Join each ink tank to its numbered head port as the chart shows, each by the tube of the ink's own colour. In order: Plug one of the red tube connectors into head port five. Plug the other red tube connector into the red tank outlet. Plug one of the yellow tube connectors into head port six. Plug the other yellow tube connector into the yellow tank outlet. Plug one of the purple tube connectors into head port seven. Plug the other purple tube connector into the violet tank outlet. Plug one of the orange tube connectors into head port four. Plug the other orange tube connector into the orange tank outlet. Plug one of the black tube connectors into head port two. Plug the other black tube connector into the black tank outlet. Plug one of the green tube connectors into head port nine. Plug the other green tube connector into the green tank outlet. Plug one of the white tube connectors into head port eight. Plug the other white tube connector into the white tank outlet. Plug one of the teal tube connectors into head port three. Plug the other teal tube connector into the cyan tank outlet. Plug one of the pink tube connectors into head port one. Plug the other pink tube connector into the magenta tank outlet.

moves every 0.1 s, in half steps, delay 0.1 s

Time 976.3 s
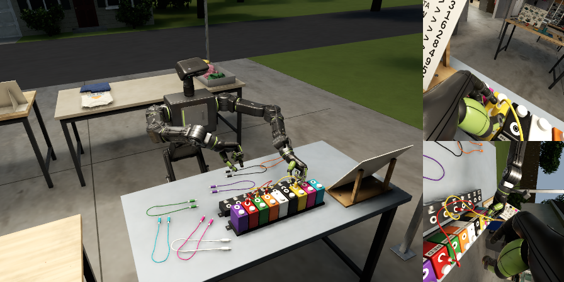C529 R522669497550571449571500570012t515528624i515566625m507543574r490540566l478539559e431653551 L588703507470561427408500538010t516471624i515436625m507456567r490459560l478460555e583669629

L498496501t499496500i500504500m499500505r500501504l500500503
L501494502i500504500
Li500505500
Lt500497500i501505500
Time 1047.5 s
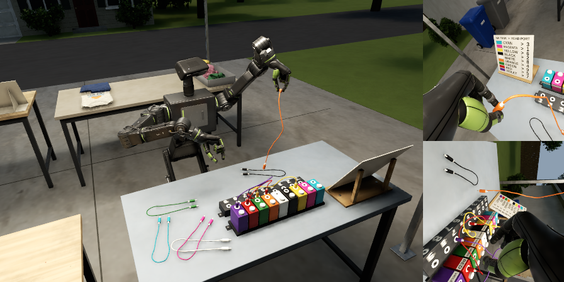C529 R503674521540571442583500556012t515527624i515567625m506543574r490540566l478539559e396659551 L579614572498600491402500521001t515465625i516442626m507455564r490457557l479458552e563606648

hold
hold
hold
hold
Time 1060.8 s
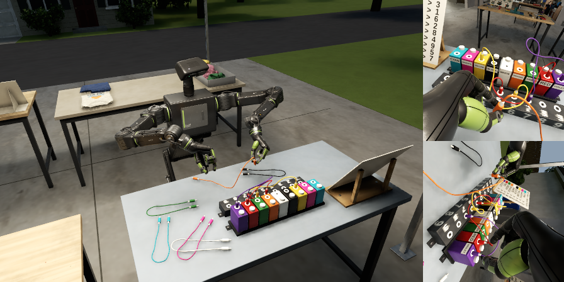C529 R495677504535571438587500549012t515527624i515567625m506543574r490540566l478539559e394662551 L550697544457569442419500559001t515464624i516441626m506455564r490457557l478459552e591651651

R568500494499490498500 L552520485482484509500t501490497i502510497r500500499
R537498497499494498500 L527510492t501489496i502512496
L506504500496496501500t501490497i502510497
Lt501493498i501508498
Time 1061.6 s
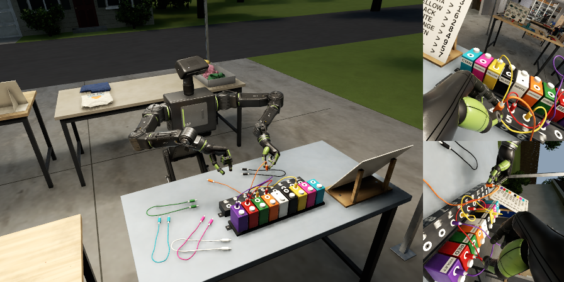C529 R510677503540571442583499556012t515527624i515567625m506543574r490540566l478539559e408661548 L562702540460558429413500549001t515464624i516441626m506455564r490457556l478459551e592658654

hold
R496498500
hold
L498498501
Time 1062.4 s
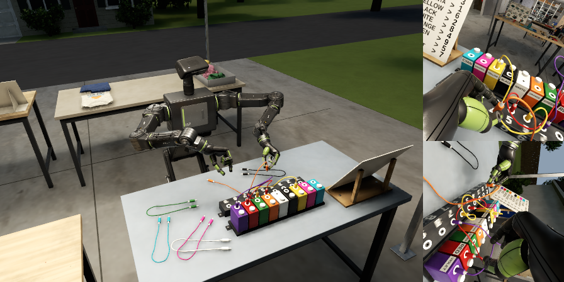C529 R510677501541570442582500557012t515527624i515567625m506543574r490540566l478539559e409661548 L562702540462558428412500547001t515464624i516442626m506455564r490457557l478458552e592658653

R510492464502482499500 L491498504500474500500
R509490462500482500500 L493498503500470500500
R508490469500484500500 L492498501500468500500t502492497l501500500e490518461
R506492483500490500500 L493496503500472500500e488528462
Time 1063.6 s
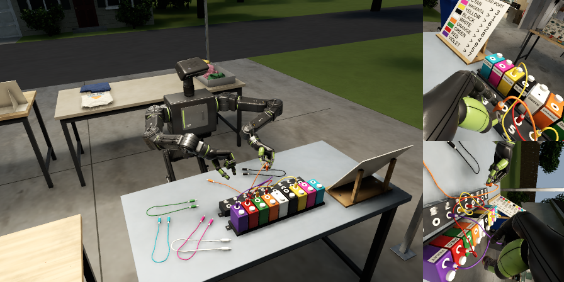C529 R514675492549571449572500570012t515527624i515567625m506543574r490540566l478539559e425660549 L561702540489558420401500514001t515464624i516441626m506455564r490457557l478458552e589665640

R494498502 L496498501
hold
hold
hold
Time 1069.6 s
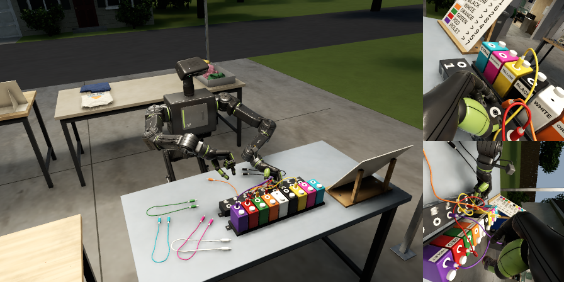C529 R513675492549571449572500570012t515527624i515567625m506543574r490540566l478539559e425660549 L569720521502553415400500498012t515472624i515434626m506456574r490460567l478461559e577692629

L499476526500512500500
L498466535502518499500r500500499
L497464537506522500500
L494466536515524499500
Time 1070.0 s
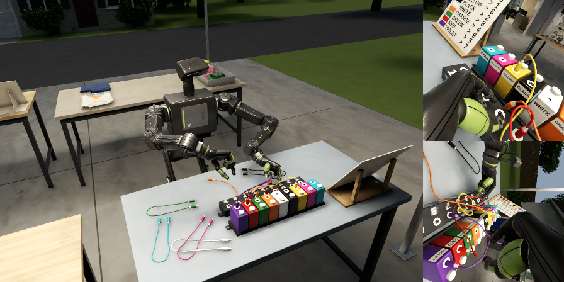C529 R513675492549571449572500570012t515527624i515567625m506543574r490540566l478539559e425660549 L568714528492555417400500510012t515472624i515434626m506456574r490460566l478461559e583688638

L489470534520526497500
L487468533521528494500e524456529
L490470530521528494500
L501468515523526493500
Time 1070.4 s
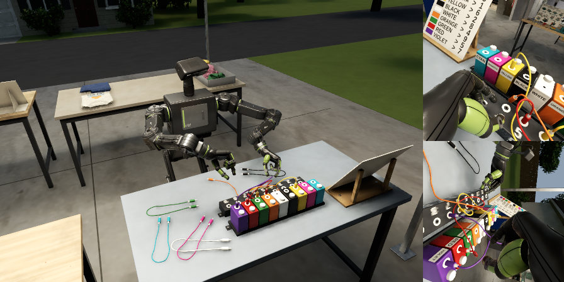C529 R513676492549571449572500570012t515527624i515567625m506543574r490540566l478539559e425660549 L566709535480566428404501527012t515472624i515434626m506456574r490460566l478461559e588682643

L514466497526522490500
L531466475528518489500
L541468457530514489500
L540482447525510488500
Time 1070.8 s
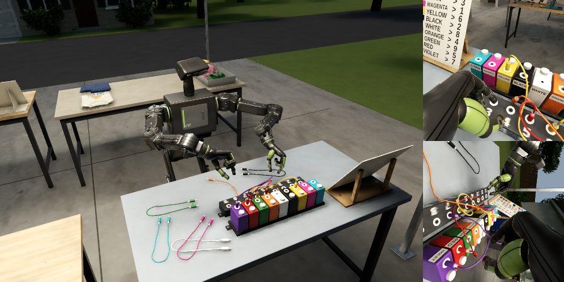C529 R513675492549571449572500570012t515527624i515567625m506543574r490540566l478539559e425660549 L571704533475580446409500542012t515472624i515434626m506456574r490460566l478461559e589674642

L530500444521508488500e471476434
L511522455512504493500
L494534468505502496500
L487540477
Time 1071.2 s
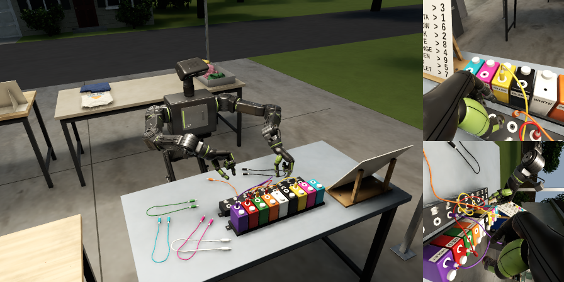C529 R513676492549571449572500570012t515527624i515567625m506543574r490540566l478539559e425661549 L576706522478588458411499546012t515472624i515434626m506456574r490460566l478461559e584669630

L488536481
L491522488
hold
hold
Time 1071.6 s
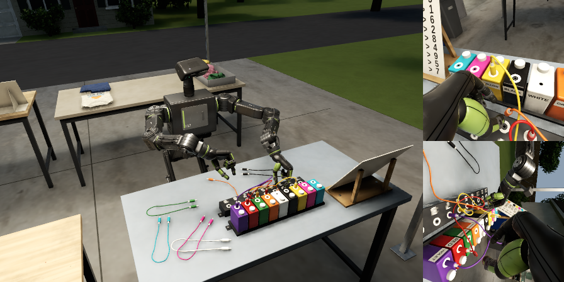C529 R513675492549571449572500570012t515527624i515567625m506543574r490540566l478539559e425661549 L575713519478588459412500547012t515472624i515434626m506456574r490460566l478461559e581672626

hold
hold
hold
L499496503
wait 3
L493510498494500502500
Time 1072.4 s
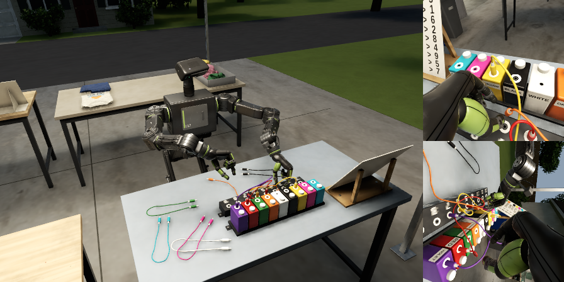C529 R513675492549571449572500570012t515527624i515567625m506543574r490540566l478539559e425661549 L575712519478588459411500547012t515472624i515434626m506456574r490460566l478461559e581672626

L490524495489500504500
L488524492491500505500
L489518487495500504500
L488512485
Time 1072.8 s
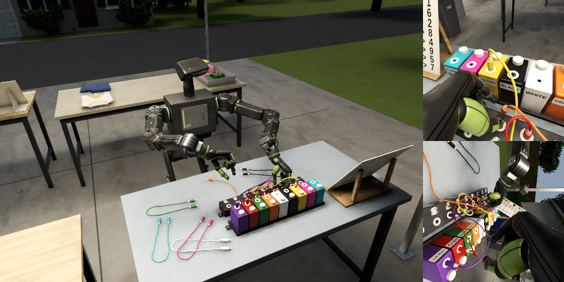C529 R513675492549571449572500570012t515527624i515567625m506543574r490540566l478539559e425661549 L573716517476586454411500547012t515472624i515434626m506456574r490460566l478461559e581676627

L489508489
L493502494
hold
hold
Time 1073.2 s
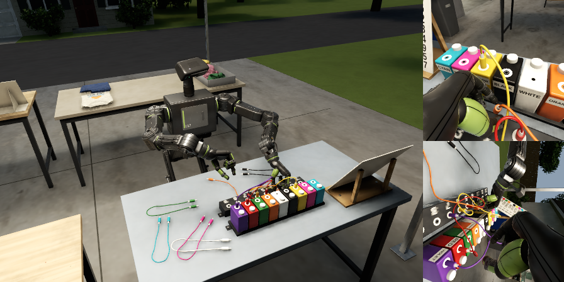C529 R513675492549571449572500570012t515527624i515567625m506543574r490540566l478539559e425661549 L571719515475585453412500547012t515472624i515434626m506456574r490460566l478461559e579677624

hold
Lt500496500i500506500
hold
Li500506500
Lt500497500i501506500
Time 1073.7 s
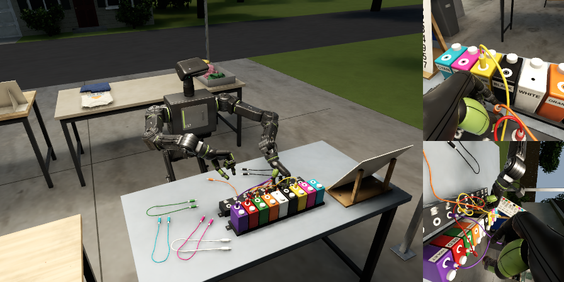C529 R513675492549571449572500570012t515527624i515567625m506543574r490540566l478539559e425661549 L571719515475585453412500547007t515469624i515439626m506456574r490460566l478461559e579677624

Lt500497500i501506500
Lt500496500i501507499
Lt500497499i501505498
Lt501491497i502510496m500500497r500499498l501500498
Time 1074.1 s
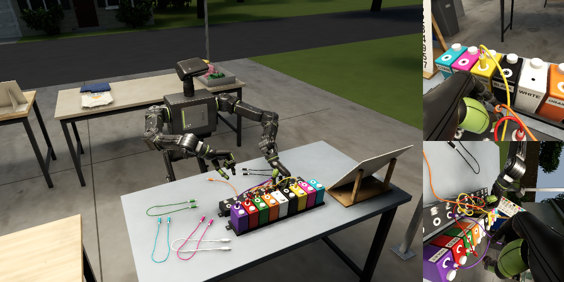C529 R513675492549571449572500570012t515527624i515567625m506543574r490540566l478539559e425661549 L571719515475585453411500547003t515468625i516443626m506456574r490460566l478461559e579677624

Lt501485495i502515494r500500497
Li502515494m500500497r500500497l501500497
Lt502485495i503516494m500500497r500500497
Lt502485495m500500497r500500497l501500498
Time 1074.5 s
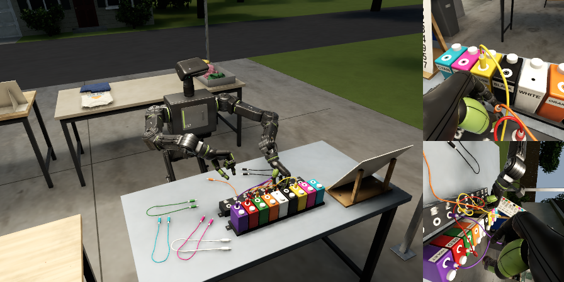C529 R513675492549571449572500570012t515527624i515567625m506543574r490540566l478539559e425661549 L571719515475585453411500547002t515467624i516444625m507456571r490460563l479461556e579677624

Lm500500497r500500497l500500498
Lm500500497r500500497l500500498
hold
Lm500500497r500499497l500499498
hold
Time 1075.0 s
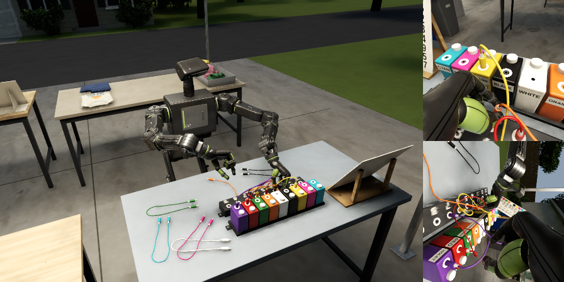C529 R513675492549571449572500570012t515527624i515567625m506543574r490540566l478539559e425661549 L571719515475585453412500547001t515466624i518444626m507456567r490460559l479460554e579677624

Lm500500497l500499498
hold
R497498508500504500500 L499490503m500499498r500499499l500499499
R492500518500508500500 L501476502
R488504530500514500500 L501464502
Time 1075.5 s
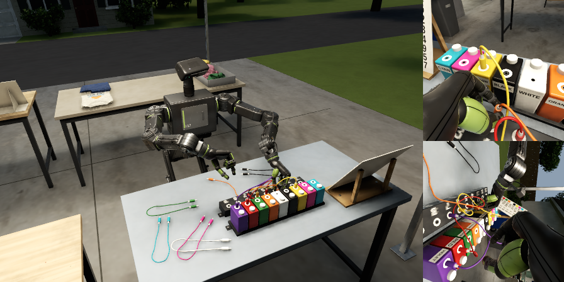C529 R513676493548571448573500568012t515527624i515567625m506543574r490540566l478539559e424661549 L572718515475585453411500547002t515466624i518444626m507456563r490459557l478459551e579677624

R485506540500518500500 L499460503t502486496r499498499
R486506542500518500500 L499460509498498501500e503482503
R488504537500514500500 L500462522496496501500e511480513
R492502524499510498500 L498470535493496503500
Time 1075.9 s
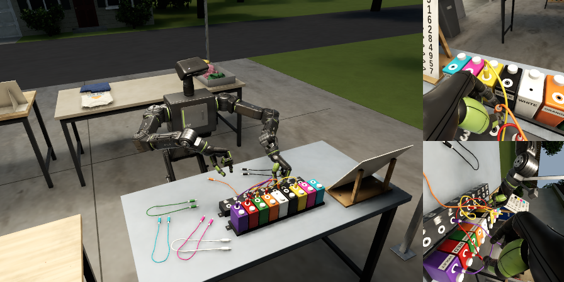C529 R510677501541571443581500558012t515527624i515567625m506543574r490540566l478539559e412663548 L572709516476584452411500546002t515467624i518444626m507455563r490457556l478458551e580674625

L498484552491494504500
R500496504 L496486557489492504500t503485495
L495492553491494505500
L493494539493496505500
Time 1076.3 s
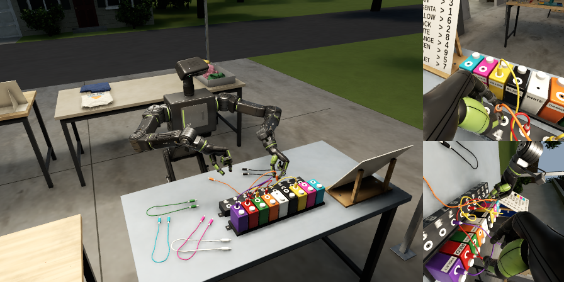C529 R510678503540571441583500556012t515527624i515567625m506543574r490540566l478539559e409663548 L571706526476580445409501541002t516466624i518444626m507455563r490457556l478458551e585673634

L496496517
hold
L498498501
hold
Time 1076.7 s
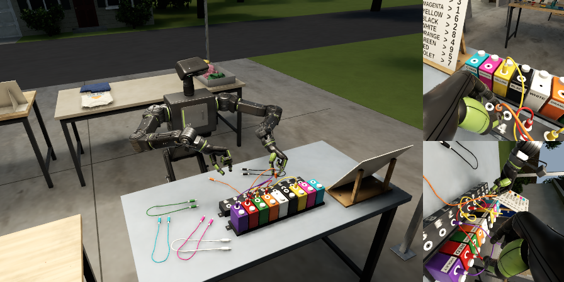C529 R510678503540571441583500556012t515527624i515567625m506543574r490540566l478539559e409663548 L571705529475578443408500540002t516466624i518444626m507455563r490457556l478458551e587674639

hold
hold
hold
hold
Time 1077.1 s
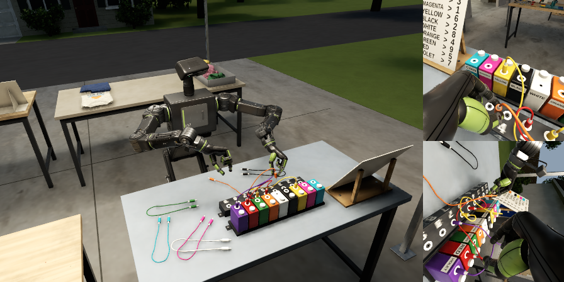C529 R510678503540571441583500556012t515527624i515567625m506543574r490540566l478539559e409663548 L571705529475579443408500540002t516466624i518444626m507455563r490457556l478458551e587674639

hold
hold
L498510490
L496522478500498500500
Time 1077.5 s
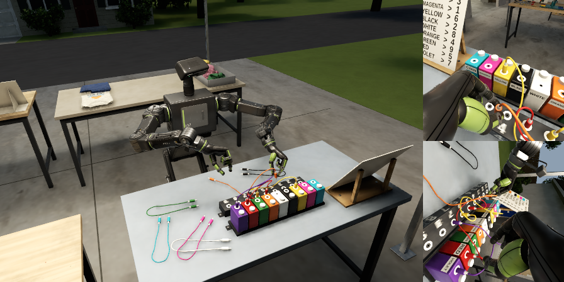C529 R510678503540571441583500556012t515527624i515567625m506543574r490540566l478539559e409663548 L571705529475579443408500540002t516466624i518444626m507455563r490457556l478458551e587674639

L494530472502498499500
L493530471501498497500
L492526478
L492516484500498500500
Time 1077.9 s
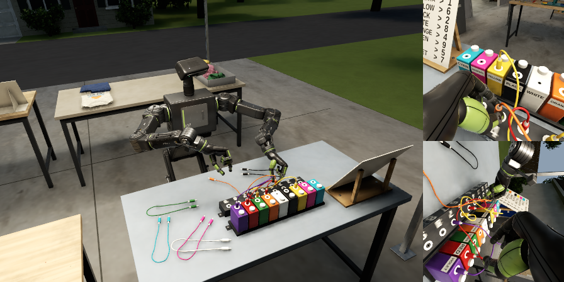C529 R510678503540571441583500556012t515527624i515567625m506543574r490540566l478539559e409663548 L570713523476579444408500539002t516466624i518444626m507455563r490457556l478458551e584677633

L495506493
L496500500
hold
hold
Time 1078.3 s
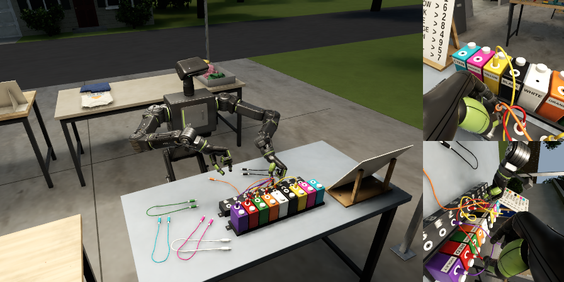C529 R509678503540571441583500556012t515527624i515567625m506543574r490540566l478539559e409663548 L569714521477579444408500538002t516466624i518444626m507455563r490457556l478458551e583678631

hold
hold
hold
hold
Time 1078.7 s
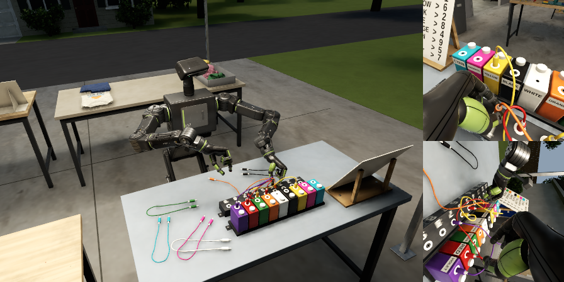C529 R509678503540571441583500556012t515527624i515567625m506543574r490540566l478539559e409663548 L569714521477579444408500538002t516466624i518444626m507455563r490457556l478458551e583678631

hold
L498502501
L497504499498500501500
L497506499e499498496
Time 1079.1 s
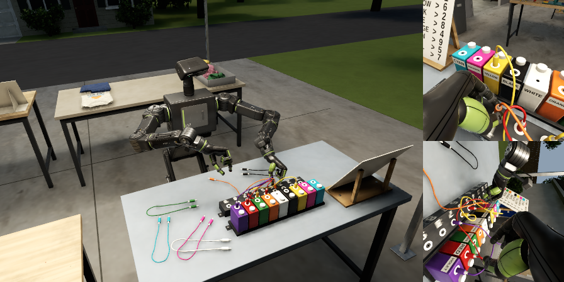C529 R509678503540571441583500556012t515527624i515567625m506543574r490540566l478539559e409663548 L569715521477579444408500538002t516466624i518444626m507455563r490457556l478458551e583678631

L498504501
L499506503
L499506503t503485495i501515494
L499504503
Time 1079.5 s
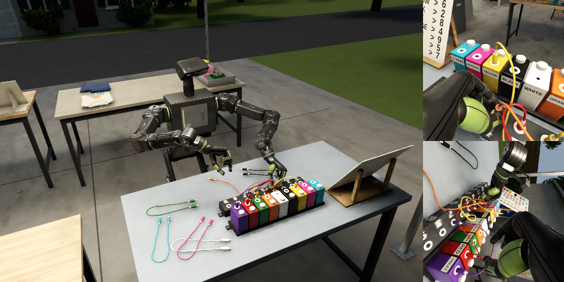C529 R509678503540571441583500556012t515527624i515567625m506543574r490540566l478539559e409663548 L569717521476579443408500538002t517466624i517444626m507455563r490457556l478458551e583678631

hold
hold
hold
L498506501t501478491i504523490m500500501
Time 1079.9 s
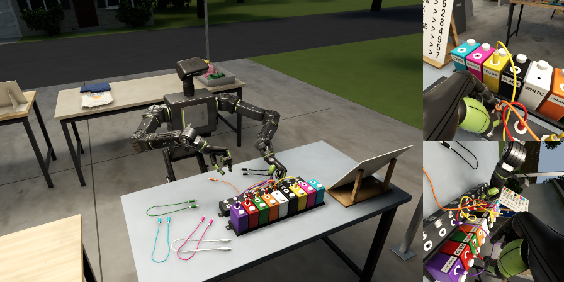C529 R510678503540571441583500556012t515527624i515567625m506543574r490540566l478539559e409663548 L569717521476579443408500538002t518466624i516444626m507455563r490457556l478458551e583679631

L500510500t502471487i506529485
L498512501t502471487i506530484
L496516501t502471487i506531484
L496516501m500500499
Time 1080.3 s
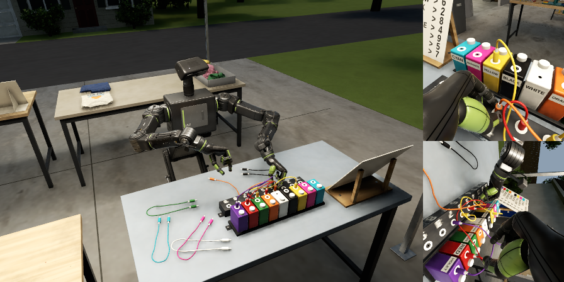C529 R509678503540571441583500556012t515527624i515567625m506543574r490540566l478539559e409663548 L569718521477578443408500538000t519465623i516444625m507455563r490457556l478458551e583679631

L496518501t501471487
hold
L494516502
hold
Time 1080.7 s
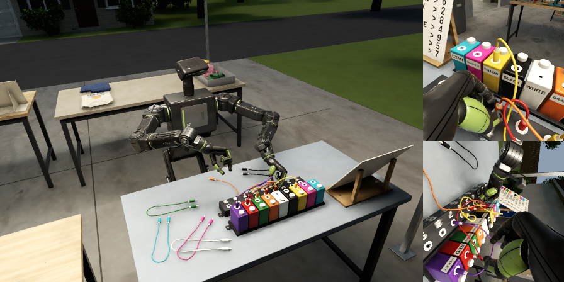C529 R509678503540571441583500556012t515527624i515567625m506543574r490540566l478539559e409663548 L570719521477578442407501538000t520465623i516444626m507455562r490457556l478458551e583680631

Lt499471487
hold
R498498501
hold
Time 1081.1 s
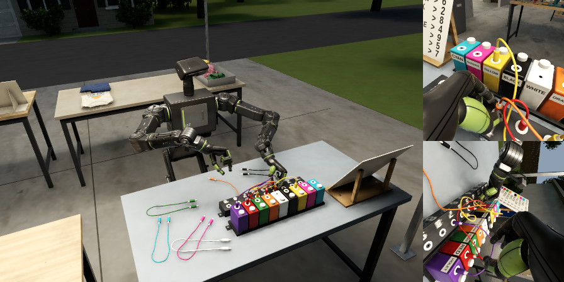C529 R509678503540571441583500556012t515527624i515567625m506543574r490540566l478539559e409663548 L570719521477578442407501538000t520465623i516444626m507455562r490457556l478458551e583680631

Lt498472487i507531483
hold
hold
L494506502t498474489i506529485
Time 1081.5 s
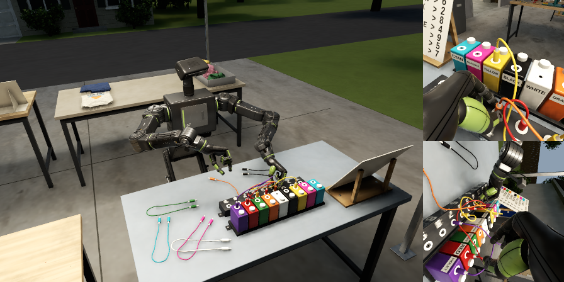C529 R509678503540571441583500556012t515527624i515567625m506543574r490540566l478539559e409663548 L570719521477578442407501538000t519465623i516444626m507455562r490457556l478458551e583680631

L494498502t498488496i502514495
L494494502t501500500i500499500
L493490503t501502500i500498500
L494490502t501504500i500496500
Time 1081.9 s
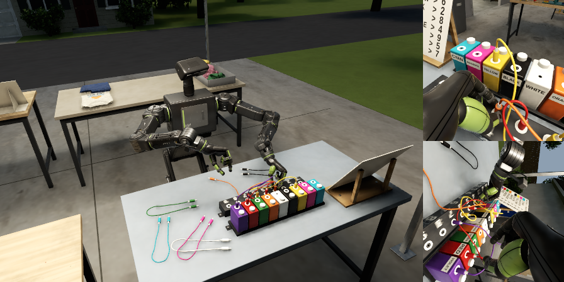C529 R510678502540571441583500556012t515527624i515567625m506543574r490540566l478539559e409663548 L569718521476579443408500538003t519466624i516442626m507455562r490457556l478458551e583680631

Lt499506500i499494499m500500502r500501502l500501501
Lt497504500i499494499m500501507r500502506l501502505
Lt497501500i499496499m500500506r500501504l500501504
Li500499500m500503505r501503504l500501503
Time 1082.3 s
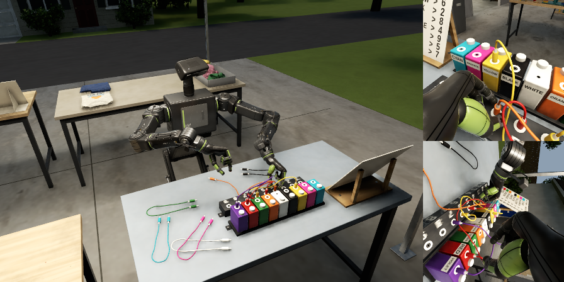C529 R509678503540571441583500556012t515527624i515567625m506543574r490540566l478539559e409663548 L569717521476579443408500538010t517471624i515435625m507456567r490459560l478460554e583679631

Lm500502504r500502504l500500502
Lt499500501m500501504
Lt499497500i500504500m499498504r500499504l501501504
Lt499496500
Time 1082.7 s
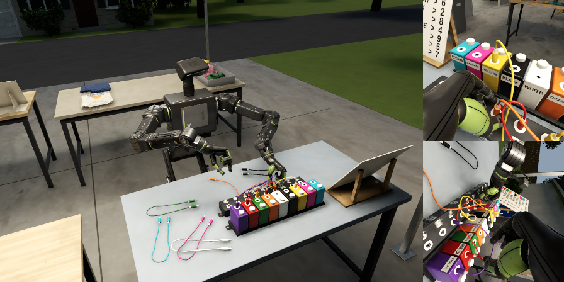C529 R509678503540571441583500556012t515527624i515567625m506543574r490540566l478539559e409663548 L569717521476579443408500538009t516471624i515435625m507458572r490461564l478460557e583679631

L500496500t499496500i500505500
Lt500497500i501505500
Lt500497500i500505500
Lt500496500i500505500
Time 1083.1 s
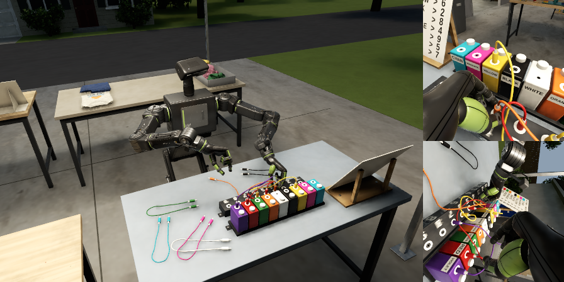C529 R509678503540571441583500556012t515527624i515567625m506543574r490540566l478539559e409663548 L569717521476579443408500538003t515467624i516440626m506456574r490460566l479461560e583679631

L499498503t502486495i503514494m500500499r500500498l500499499
L499504503t504470487i506529485m500500497r500500497l501500497
L499510503t506459476i509538474l501500497
L499512503t506461477i508537476m500500497r500500497l501500497
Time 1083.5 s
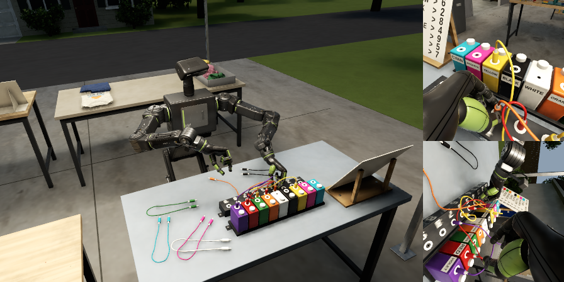C529 R509678503540571441583500556012t515527624i515567625m506543574r490540566l478539559e409663548 L569718521476579443408500538000t515464624i516443625m506456572r490460564l479461558e583680631

L499518503t505460477i508538476m500500497r500500497l501500497
L496522501m500500497r500500497
L496526501m500500497r500500497l500500498
L497526503
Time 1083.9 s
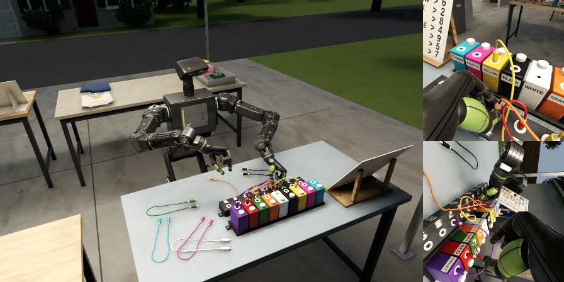C529 R509677503540571441583500556012t515527624i515567625m506543574r490540566l478539559e409663548 L569718521477578442408501538000t516463623i516443625m506456569r491460561l480461554e582680631

Lt504462478m500500497r500499497l500499498
L496518501
Li508539475m500500497
L498518501m500500497r499499499l500499499
hold
L499518503
